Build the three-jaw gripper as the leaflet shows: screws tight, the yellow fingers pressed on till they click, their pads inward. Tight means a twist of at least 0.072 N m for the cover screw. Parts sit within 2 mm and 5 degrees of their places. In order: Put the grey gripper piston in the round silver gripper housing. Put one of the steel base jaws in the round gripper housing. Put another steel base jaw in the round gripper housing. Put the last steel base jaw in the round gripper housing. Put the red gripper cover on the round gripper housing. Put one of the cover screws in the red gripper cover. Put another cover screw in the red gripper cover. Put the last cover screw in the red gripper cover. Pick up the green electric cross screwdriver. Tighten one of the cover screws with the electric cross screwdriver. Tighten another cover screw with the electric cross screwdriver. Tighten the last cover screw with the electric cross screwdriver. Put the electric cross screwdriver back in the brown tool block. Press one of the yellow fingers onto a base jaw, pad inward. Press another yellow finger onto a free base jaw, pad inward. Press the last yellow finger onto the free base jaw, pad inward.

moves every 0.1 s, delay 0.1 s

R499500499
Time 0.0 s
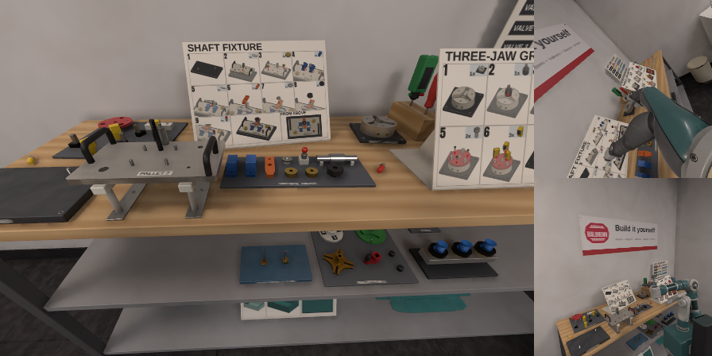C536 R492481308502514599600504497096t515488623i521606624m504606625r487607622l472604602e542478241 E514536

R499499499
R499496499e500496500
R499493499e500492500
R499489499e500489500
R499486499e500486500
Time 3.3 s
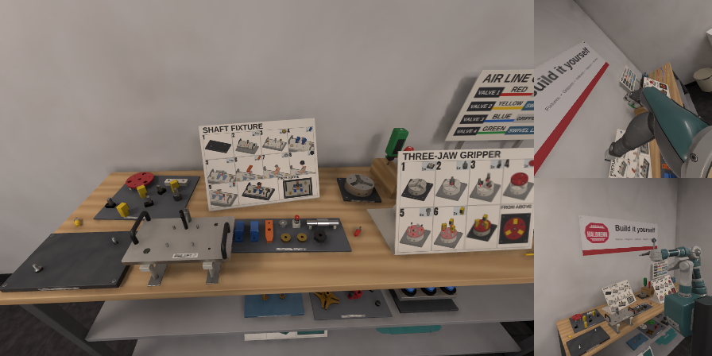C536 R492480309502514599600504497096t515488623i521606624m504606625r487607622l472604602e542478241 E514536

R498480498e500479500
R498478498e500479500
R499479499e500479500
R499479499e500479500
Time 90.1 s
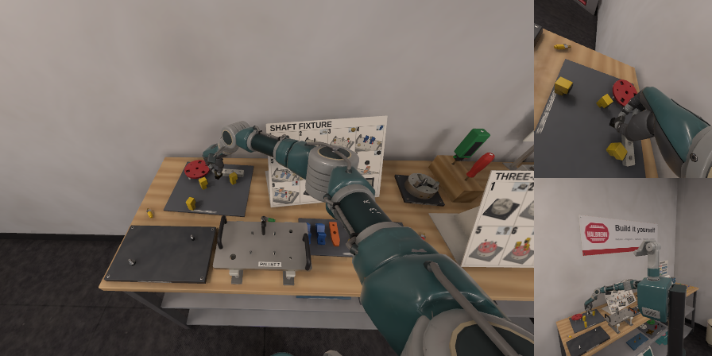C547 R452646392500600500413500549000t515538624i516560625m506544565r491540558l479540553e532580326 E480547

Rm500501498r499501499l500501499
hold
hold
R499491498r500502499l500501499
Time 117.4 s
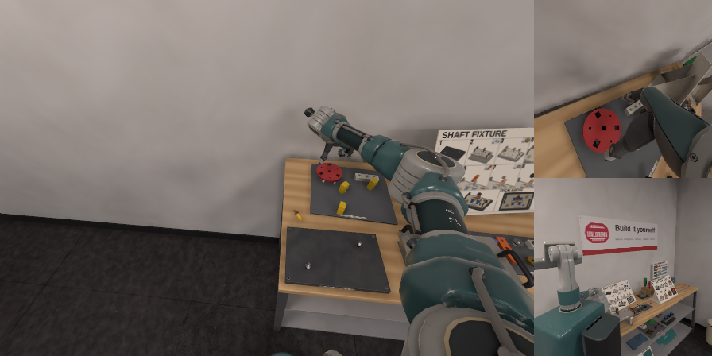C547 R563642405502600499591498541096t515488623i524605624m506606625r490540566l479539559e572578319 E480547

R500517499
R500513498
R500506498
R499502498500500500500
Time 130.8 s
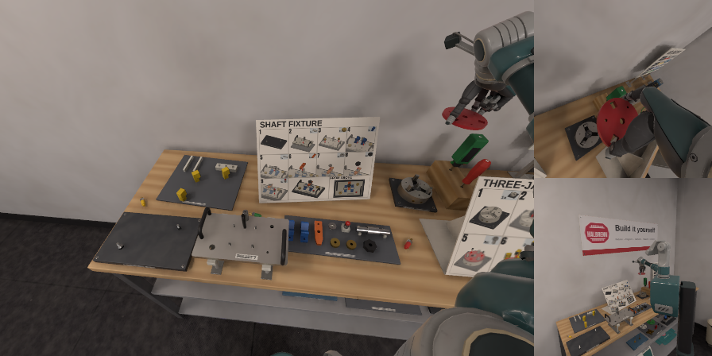C547 R634583382500600500591500541096t515491624i523605625m506605625r490543556l478542551e608557290 E480547

R501543497
R501543496
R500543497500501500500
R501543497500501499500
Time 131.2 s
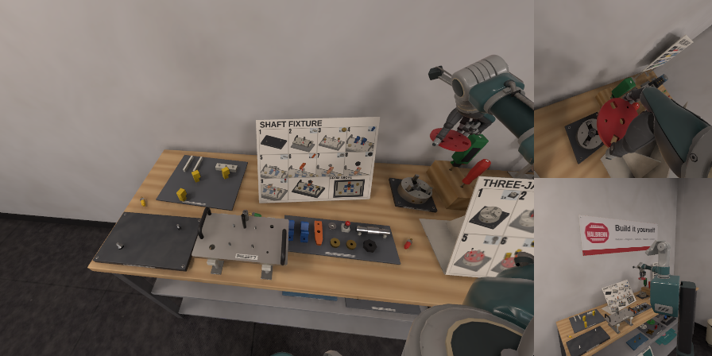C547 R635604381501600500592499540096t514490623i523605625m506605626r490543556l478542551e610560286 E480547

R501544497
R501544496
R501543496500501499500t501520504
R501542497
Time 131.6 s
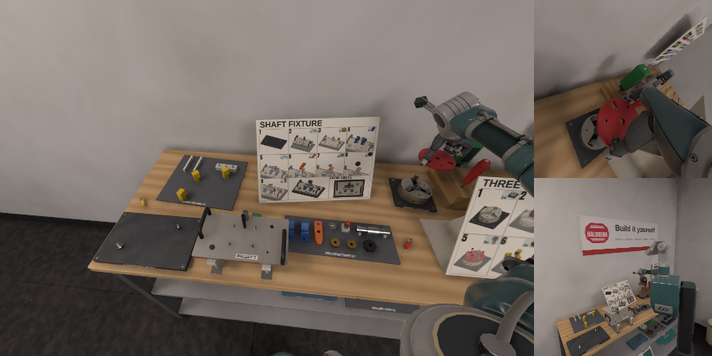C547 R636621381502600499592499540096t514490623i523605625m506605626r490543556l478542551e610562287 E480547

R500537498
R500530497
R500522497
R500516497
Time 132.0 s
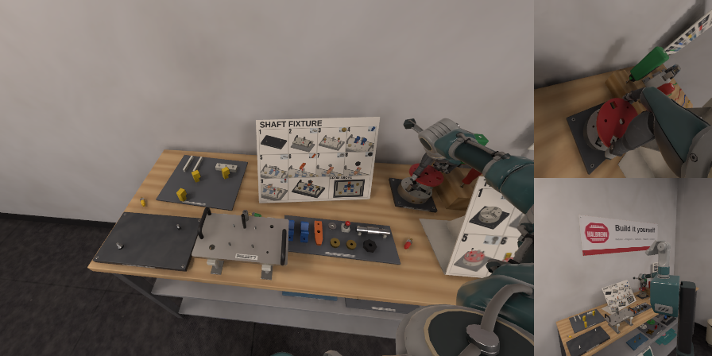C547 R636638380502600499592498539096t514490624i523604625m506604626r490543556l478542551e608567289 E480547

R499511498500501500500e495504506
R499508498
R500503499
hold
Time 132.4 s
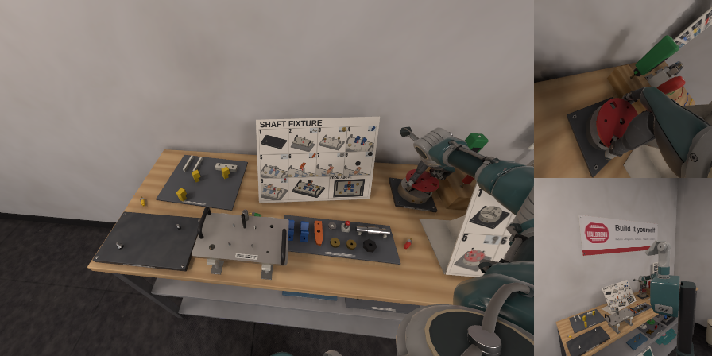C547 R637644380502600499592498538096t514490624i523604625m506604626r490543556l478542551e607568291 E480547

R499498498
hold
hold
R499500499t501520503
R499502499
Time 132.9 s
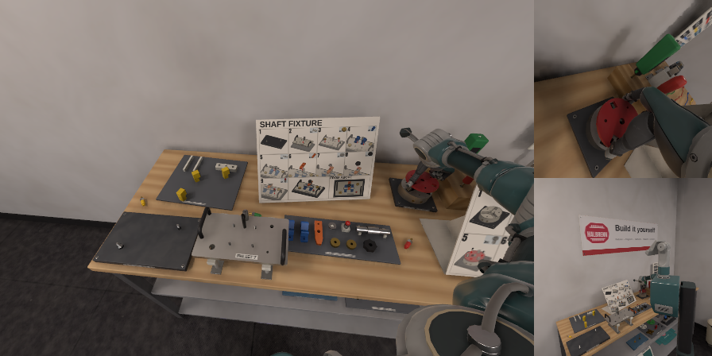C547 R637644380502600499593498538096t514490624i523604625m506604626r490543556l478542551e606568291 E480547

R498502499
R499501498
R499501498
R499501498
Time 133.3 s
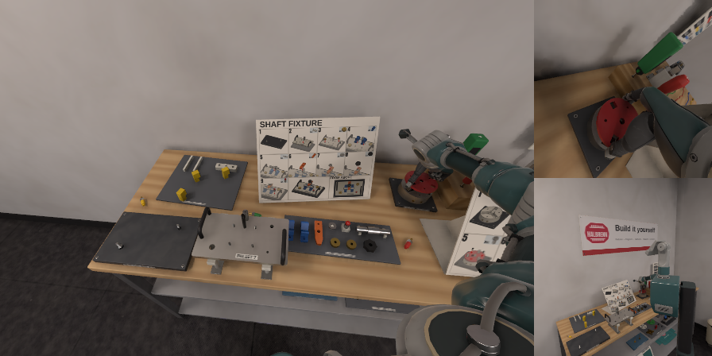C547 R637646380502600499592498538096t515490624i523605625m506604626r490543556l478542551e606569291 E480547

R499501499
R499500498
hold
R499499498
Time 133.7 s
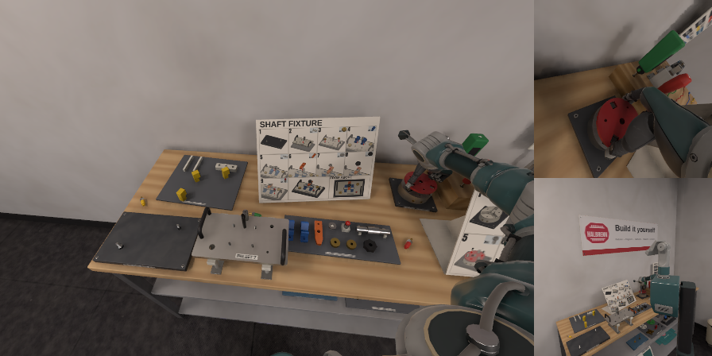C547 R637647380502600499593498538096t515490624i523605625m506604626r490543556l478542551e606569291 E480547

hold
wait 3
R499499498
R499501498
R499503498
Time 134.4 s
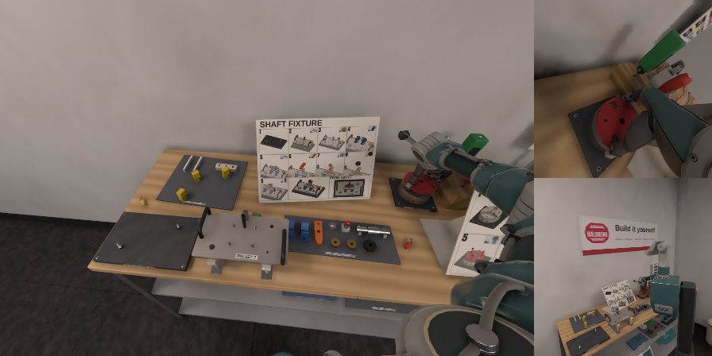C547 R637647380502600499592498538096t515490624i523605625m506604626r490543556l478542551e606569291 E480547

R499504499
R499504499
R499505498
R499505498
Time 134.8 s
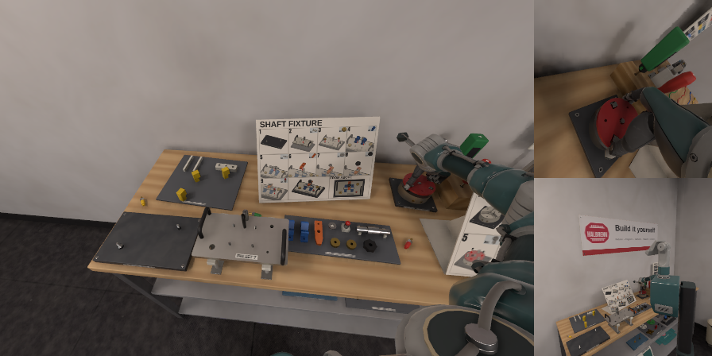C547 R637649380502600499592498538096t515490624i523605625m506604626r490543556l478542551e605570292 E480547

R499505498
R499503498
R499502498
hold
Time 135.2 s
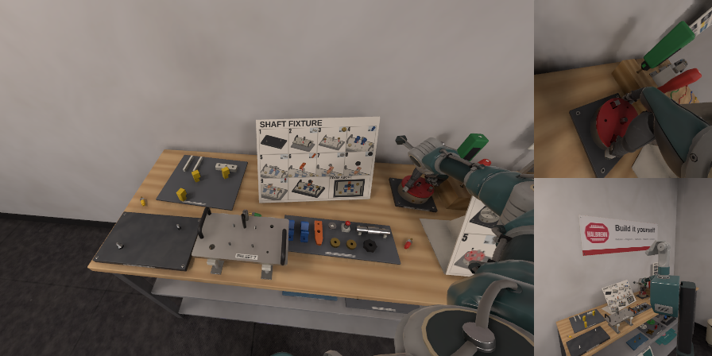C547 R637652380502600499592498538096t515490624i523605625m506604626r490543556l478542551e605571293 E480547

Rt500515503i499493502m500491501
Rt500505501i500498501m500497501
R499499499t500499500i500501500m500501500
Rt500499500i500501500
Rt500499500i500501500
Rt500499500i500502500
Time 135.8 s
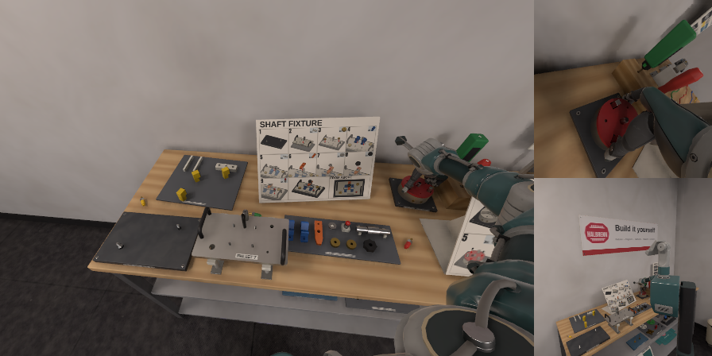C547 R637652380502600499593498538096t515488623i524606624m506606626r490543556l478542551e604572293 E480547

R499498498
R499492498
R499485498
R499479498
R498476498t501499500i500499501r500500503l500499501
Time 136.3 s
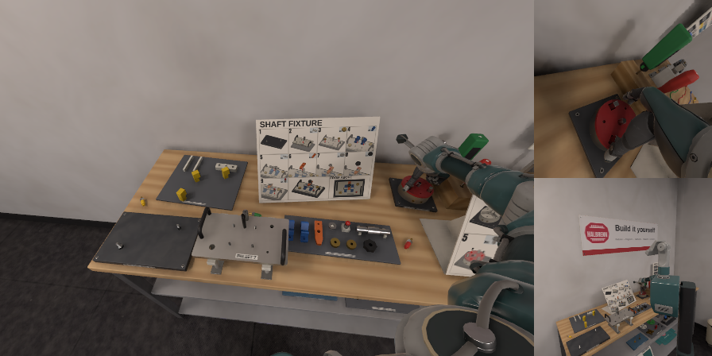C547 R637649380502600499593498538096t514487623i524607623m506606625r490543556l478542551e605571292 E480547

R499477498t501500500m500501500r500500504l501498505
R499481498r500499504l501499504
R499488498r500498506l501499506
Rr500499504
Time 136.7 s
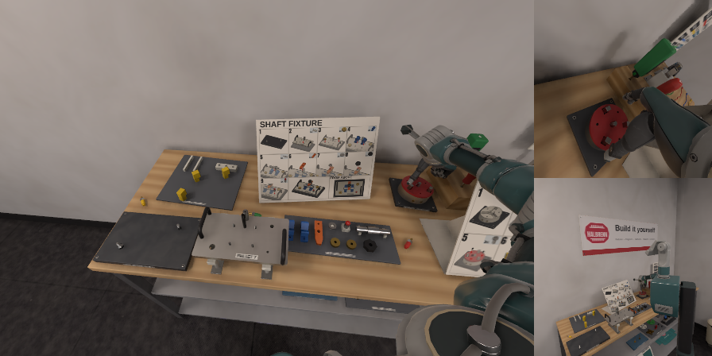C547 R637641380502600499593498538096t515487623i524607624m506606626r490543560l478540554e607567290 E480547

Rt500501500l500499504
Rr500500502l500500502
hold
Ri499499500m500493500
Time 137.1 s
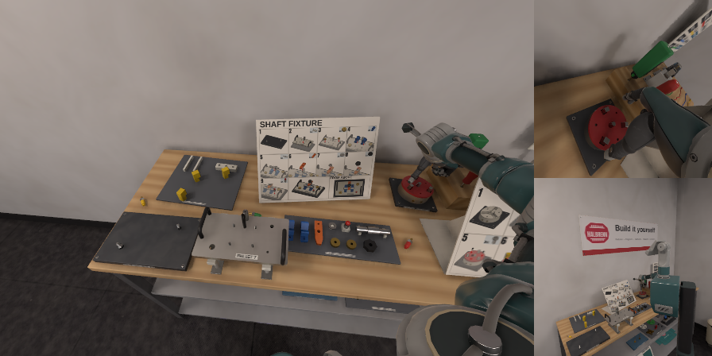C547 R637640380502600499593498538096t516488623i524606624m506606626r490541565l478539559e607567290 E480547

Ri496499500m499470495r500499501
Ri493500499m499446475
Ri493500499m500447458
Rm501468456
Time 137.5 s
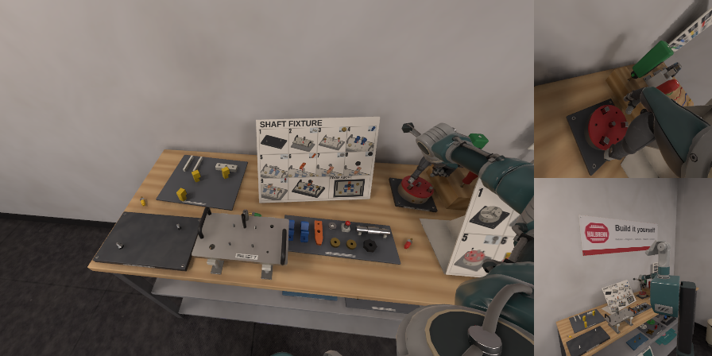C547 R637640380502600499593498538081t515488623i519605624m505564612r490540566l478539559e607567290 E480547

Rm500489472l501500501
Rm501498489
Rm500499496
hold
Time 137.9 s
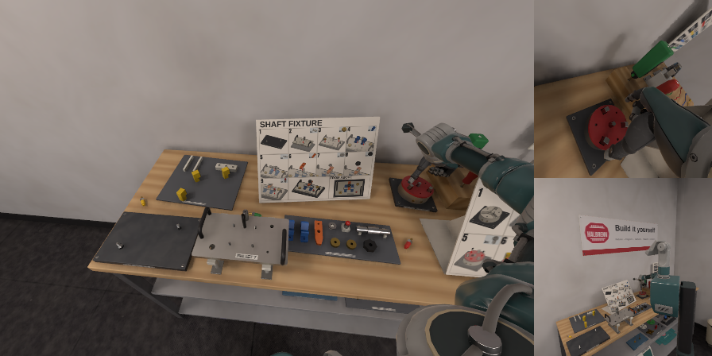C547 R637640380502600499593498538071t515488623i515605623m506544575r490540566l479539560e607567290 E480547

R499498499t500506502i500495502
R499492498502500498500t500513502i500486502
R499483498504500497500t500515500i500482496
R499475497506500496500t500513497
R499469496508500495500t500510491i500490487
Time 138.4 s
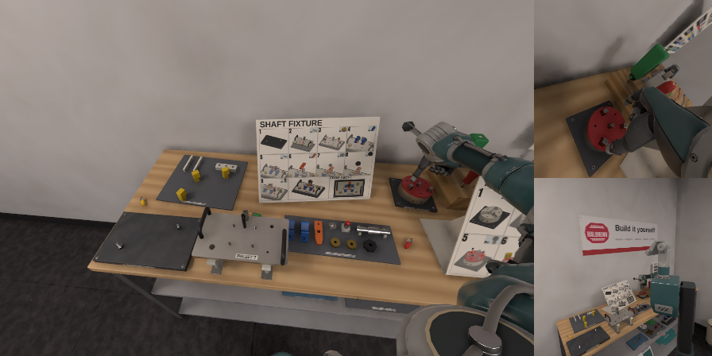C547 R637635380505600503592494538049t516502624i515588623m506543574r490540566l479539560e610564287 E480547

R498461496510500494500t500512484i501489486
R498453497512499493500t500509486i501489489
R498452497512499493500t500511490i501490495
R498456496511500493500t501511496i501491499
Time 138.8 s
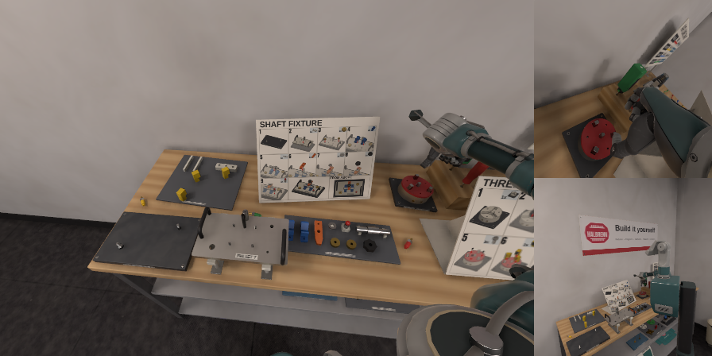C547 R637621380513598516591482537030t516514610i516576609m506543574r490540566l479539560e613559281 E480547

R498465497509500494500i501488500
R498473498506500496500t502510500i501495500
R499484498504500498500t501507500i501495500
Ri500497500
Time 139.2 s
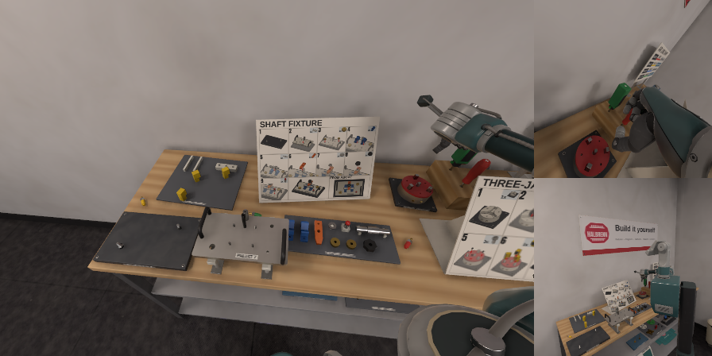C547 R636605380521594528589470534014t517525607i517565608m506543574r490540566l479539560e616554275 E480547

Rt500501500i500499500
Rt499498498i500495498m500500499r500500499l500500499
R499499499t500499500i500498500m500501500r500500501l500499500
Rt500500499i500498499r500500501
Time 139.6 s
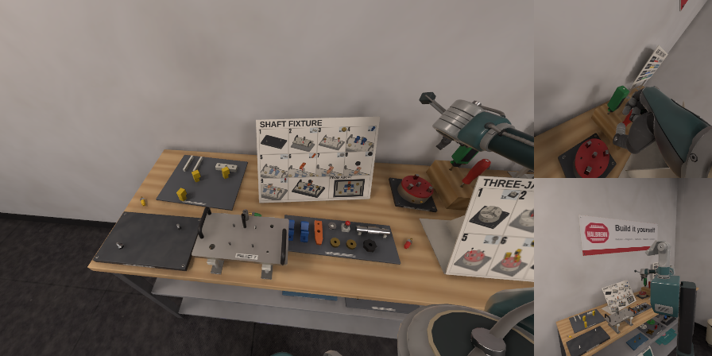C547 R637604380522593530589468533008t517530607i518563608m506543574r490540566l479539560e616554274 E480547

Rt500500501i500500501r500500501 B502504500
Rt500501500 B506512500
Rt501504499i501496499m500500499r500500498l500501499 B511522500
Rt500503500i500500499m500500501r500500499l500501500 B516532500
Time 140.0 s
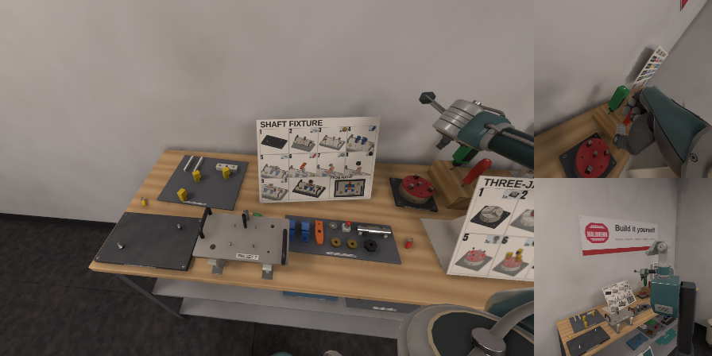C547 R636604380521593530589469533008t517529606i518562608m506544574r490540567l479538560e614554275 E480547

Ri500501500 B520542500
Rm500500501r500500501 B523549500
B526555501
B528558501
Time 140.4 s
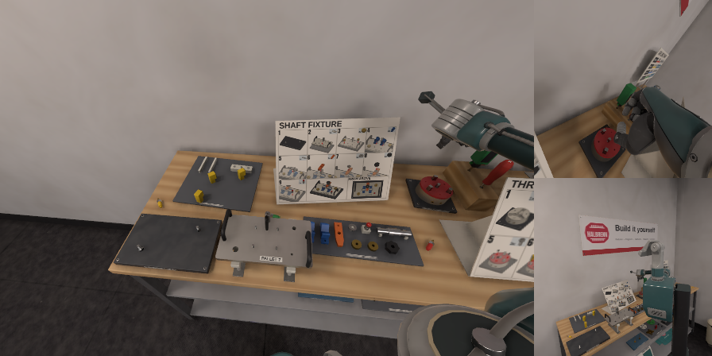C547 R636604380522593530589468533005t518532606i518562608m506544575r490540566l478539560e615554274 E480547

B529561500
R499500499 B530561500
B529561500
B528558500
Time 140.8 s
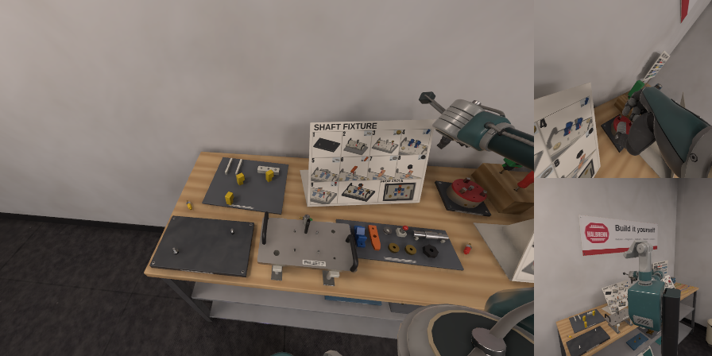C547 R636604380522593530589469533005t517532606i518562608m506544575r490540566l478539560e616554274 E480547

B526554500
B523548500
B519541500
B515532500
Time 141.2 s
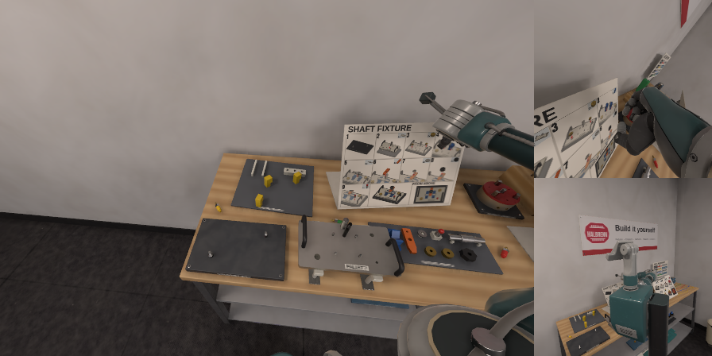C547 R637604380522593530589468533005t517532606i518562608m506544575r490540566l478539560e617554274 E480547

B511522500
B506512500
hold
hold
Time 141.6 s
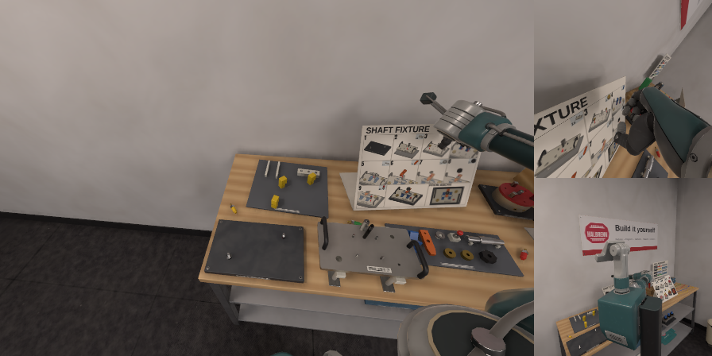C547 R638604380522593530589468533005t517532606i518562608m506544575r490540566l478539560e617554274 E480547

hold
hold
hold
hold
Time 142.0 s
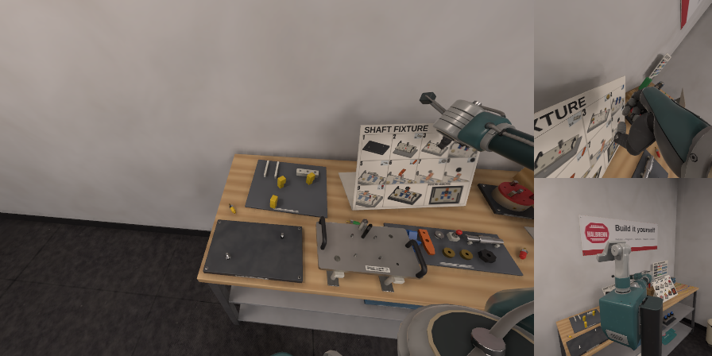C547 R636604380522593530589469533005t517532606i518562608m506544575r490540566l478539560e615554274 E480547

hold
hold
R493501493
R486503487
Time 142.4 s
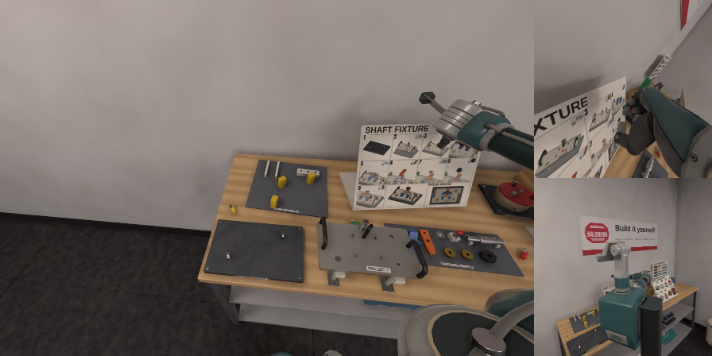C547 R636604380522593530589469533005t517532606i518562608m506544575r490540566l478539560e616554274 E480547

R479505482500499500500
R475507479500499501500
R469510474
R464512469499499501500
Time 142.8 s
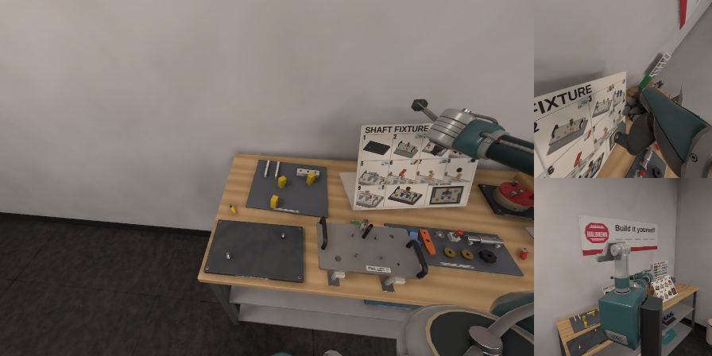C547 R629606374521593530589469534005t517532606i518562608m506544575r490540566l478539560e617551271 E480547

R460512468499498501500
R459512470499498502500
R456515479499498502500
R453516489500498502500
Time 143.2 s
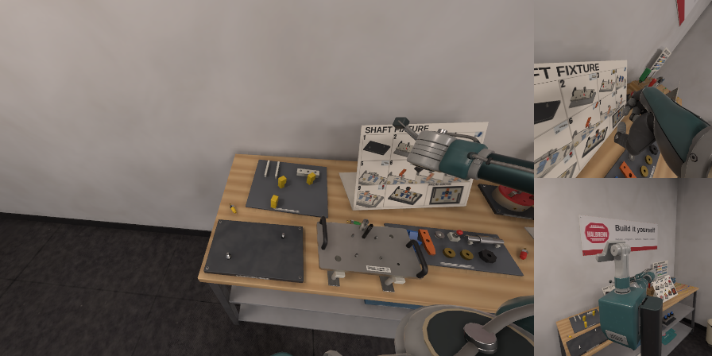C547 R613612362519593530588470536005t517532606i518562608m506544575r490540566l478539560e618548267 E480547

R451517501500497502500
R452518508500496503500
R452518511501496503500
R452517511501496502500
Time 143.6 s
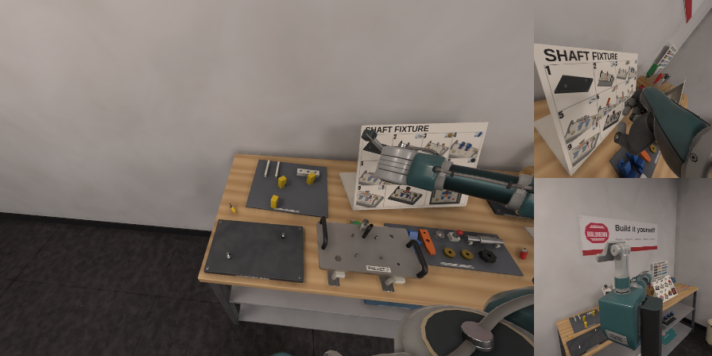C547 R593619361515594531588473540005t517532606i518562608m506544575r490540566l478539560e616555276 E480547

R452516511501496502500
R452516512501496503500
R453516512501496503500
R454516514500496502500e477523528
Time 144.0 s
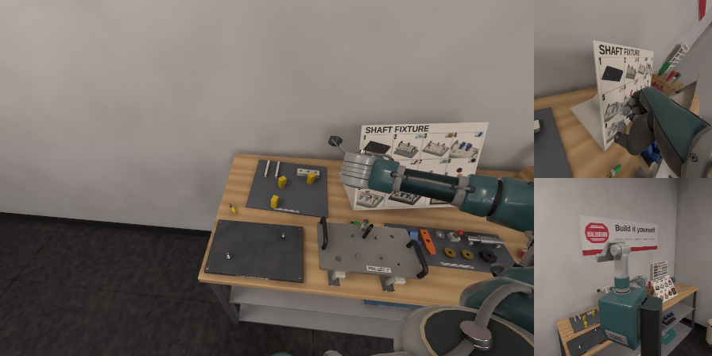C547 R573626366510594533586476544005t517532606i518562608m506544575r490540566l478539560e609567288 E480547

R457515521497496502500e473520530
R461513529494497502500
R467512536491497502500
R471510541490498502500
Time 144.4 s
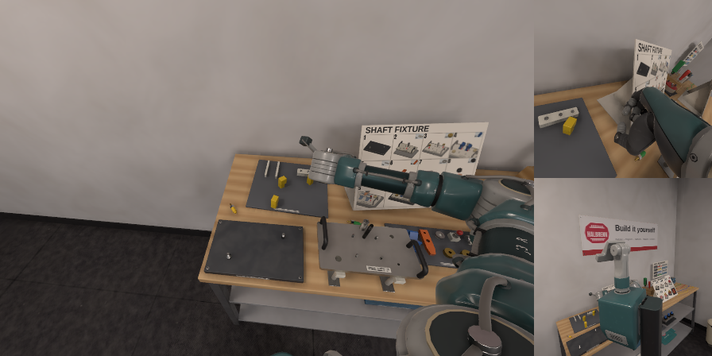C547 R555633375505595529584480550005t517532606i518562608m506544575r490540566l478539560e597577301 E480547

R473509544489498502500
R473509543489498502500
R474511543489497502500e450505529
R475514541490498501500e446502526
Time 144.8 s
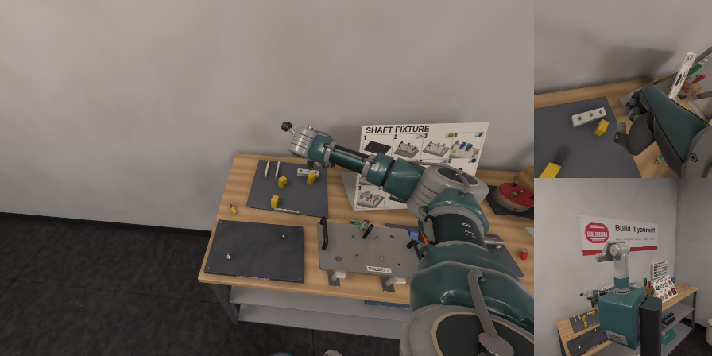C547 R543638393502599513583491555005t517532606i518562608m506544575r490540566l478539560e580582313 E480547

R481523530493498501500e452506519
R488532518495499500500e461510509
R497532507e475511503
R500526501
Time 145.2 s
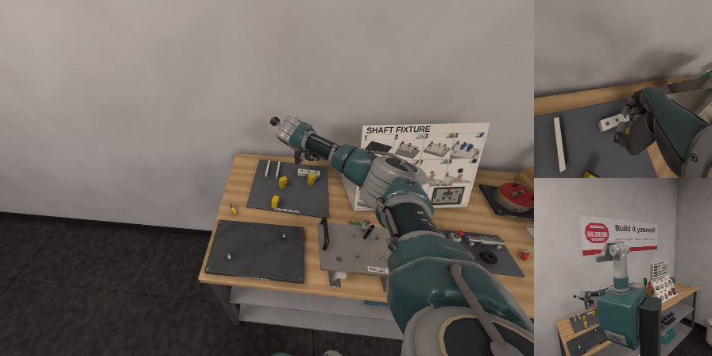C547 R535648406500600500582500557005t517532606i518562608m506544575r490540566l478539560e560585321 E480547

R501520498
R500515498
R500508498
hold
